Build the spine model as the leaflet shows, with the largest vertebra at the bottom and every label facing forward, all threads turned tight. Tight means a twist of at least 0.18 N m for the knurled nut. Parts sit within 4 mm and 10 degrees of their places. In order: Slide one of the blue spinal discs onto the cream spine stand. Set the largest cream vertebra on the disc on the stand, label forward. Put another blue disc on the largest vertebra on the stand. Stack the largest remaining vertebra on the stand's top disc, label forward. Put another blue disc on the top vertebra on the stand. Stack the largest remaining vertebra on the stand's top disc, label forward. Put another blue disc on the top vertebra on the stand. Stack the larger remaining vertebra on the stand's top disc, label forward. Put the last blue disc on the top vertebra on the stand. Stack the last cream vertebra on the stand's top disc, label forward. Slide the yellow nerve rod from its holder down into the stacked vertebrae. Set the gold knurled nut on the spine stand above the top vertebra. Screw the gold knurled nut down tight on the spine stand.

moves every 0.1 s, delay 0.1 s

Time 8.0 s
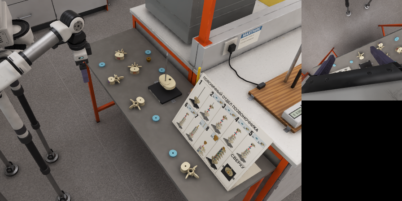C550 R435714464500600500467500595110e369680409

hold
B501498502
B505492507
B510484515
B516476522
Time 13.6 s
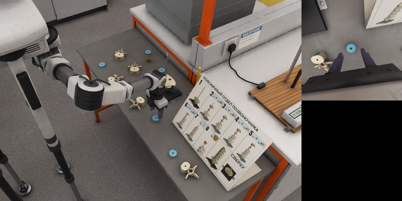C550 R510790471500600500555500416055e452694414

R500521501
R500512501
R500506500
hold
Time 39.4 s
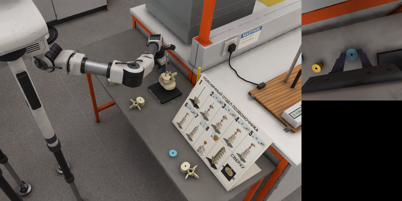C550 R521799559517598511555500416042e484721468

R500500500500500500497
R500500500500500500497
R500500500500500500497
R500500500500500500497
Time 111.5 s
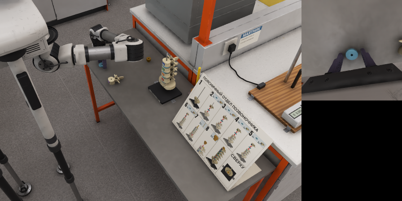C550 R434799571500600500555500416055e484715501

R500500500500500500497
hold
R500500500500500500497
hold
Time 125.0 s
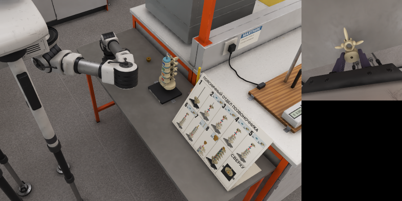C550 R455782534500600500546500411039e480704450

R530457491500499500500e487479479
R531457491500499500500e488484480
R531458491500498500500e488482483
R531458491e489483488
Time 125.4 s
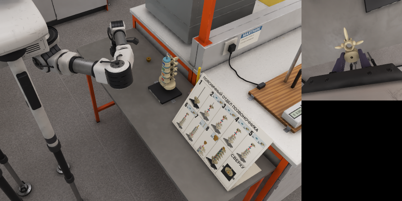C550 R467764530500600500548500412039e475695442

R530458491500499500500
R531458491500499500500
R531459490500498500500
R532460490
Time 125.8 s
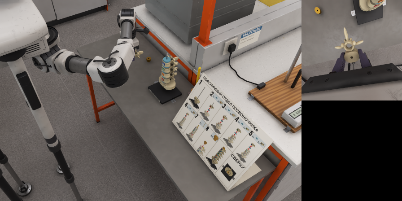C550 R480746526500600500549501413039e471688437

R536464489499499500500
R540469488499499500500
R544477487500498499500
R545485486
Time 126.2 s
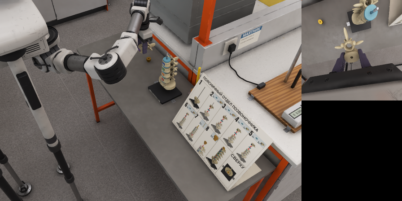C550 R496731522499600500551500414039e469683437

R538493488500499500500
R528498491
R515500496
R506500499
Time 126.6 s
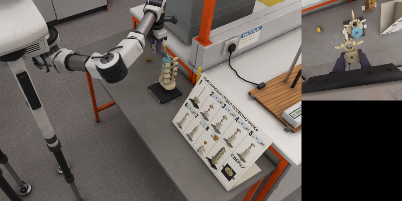C550 R510729517499600500553501415039e470683438

hold
hold
hold
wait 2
R512501500500500500496
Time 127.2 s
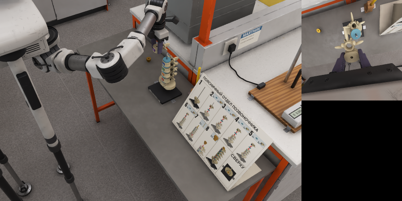C550 R511729517500600500553500415039e470683438

R525502500500500500509
R530503500
R527504500
R516506500
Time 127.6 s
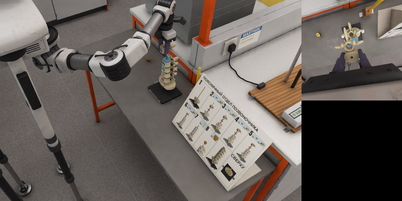C550 R520730518499600500553501415039e472684442

R506508500
R501508500500500499500
R500508500
hold
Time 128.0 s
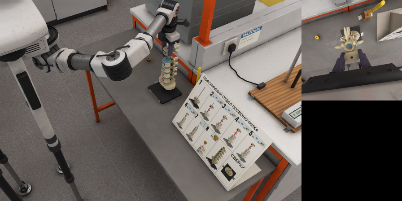C550 R523733518500600500553500415039e474686443

R500502500
hold
hold
R500510500
R499519500
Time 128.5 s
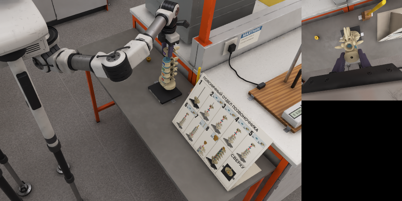C550 R523734518500600500553500415039e474687443

R499519500
R500512500
R500507500
R500504500500500500513
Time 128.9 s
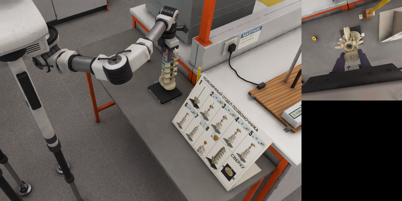C550 R523741518500600500553500415039e474690442

hold
hold
hold
hold
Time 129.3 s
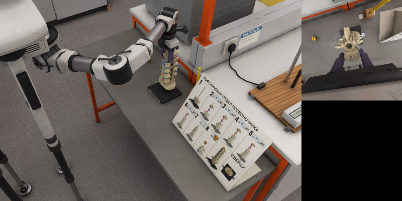C550 R523741518500600500553500415052e474690442

hold
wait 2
R492489495
R483478489
R475469482
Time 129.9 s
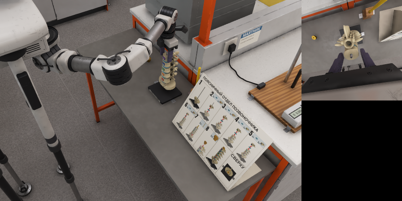C550 R521739516500600500553500415052e473689441

R478468479500499500497
R506479483
R537494491
R554504495
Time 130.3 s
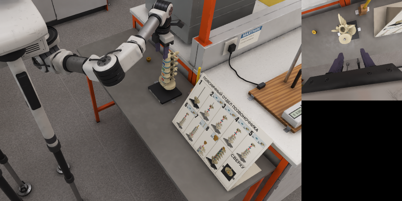C550 R518728509500600500553500415052e468684435

R557505496499499500497
R557504495
R557505495500499499497
R557507495
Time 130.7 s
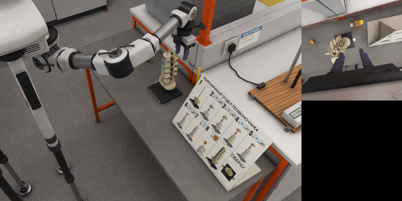C550 R542730507499600500554501416043e475686447

R553510496500500499497
R537516498
R519522499499500498497
R508516499
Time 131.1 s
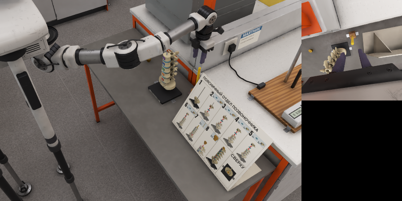C550 R560735506499600500554501416037e482690463

R503506499500499499497
hold
R500500500500500500497
hold
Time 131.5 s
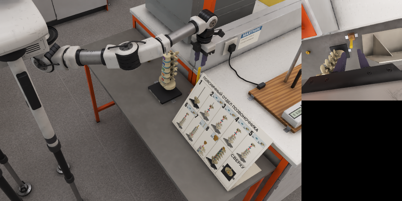C550 R561738506500600500555500417031e482692464

hold
hold
R501513501
R501524501
R501527501
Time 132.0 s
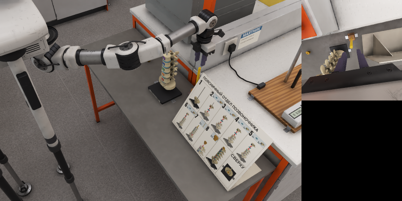C550 R561739506500600500555500416031e483693464

R501520500
R500513500
R500506500
hold
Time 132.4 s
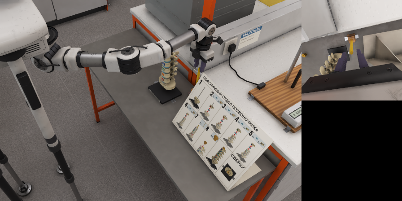C550 R561748506500600500555500416031e483697463

hold
R500500500500500500497
hold
hold
R500500500500500500497
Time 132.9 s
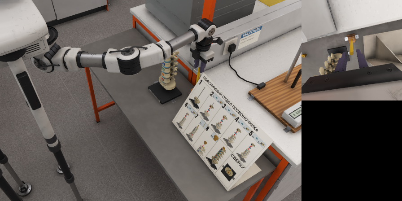C550 R561749506500600500555500416028e483697463

hold
R500500500500500500497
hold
R500500500500500500497
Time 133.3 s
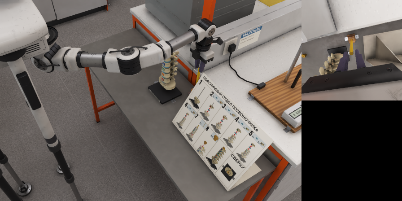C550 R561749506500600500555500416022e483697463

hold
R500500500500500500497
hold
R500500500500500500497
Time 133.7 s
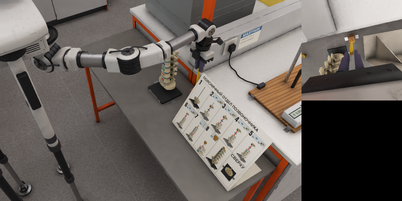C550 R561749506500600500555500416016e483697463

hold
R500500500500500500497
hold
R500500500500500500497
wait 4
R500486500
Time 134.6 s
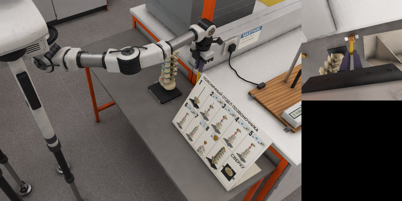C550 R561749506500600500555500416011e483697463

R500470500
R500456500
R499451500
R497447501
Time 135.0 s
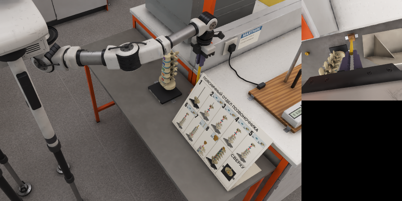C550 R561738506500600500555500416011e483692465

R495446502
R494447503500501500500
R493448504
R492448504
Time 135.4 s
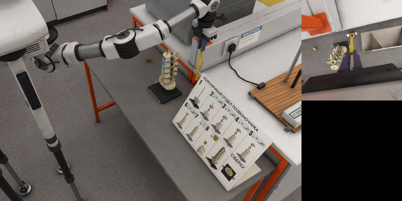C550 R560716507500600500554500416011e481681471

R490448504
R484450507
R478454510500501500500
R469462513
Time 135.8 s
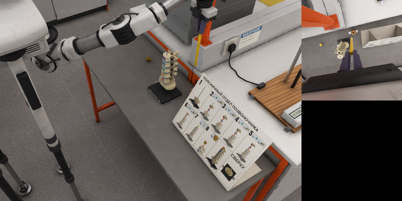C550 R555694509500600500554500416011e478671479

R462470516
R457480518
R456489520e487487472
R462496517500501501500
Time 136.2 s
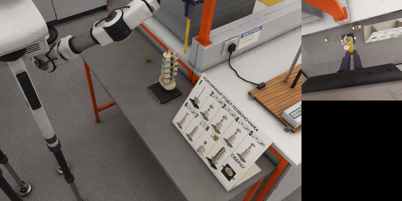C550 R540681515500600500553500416011e473664471

R472499512
R486501506
R495501502
R499501500500500500500
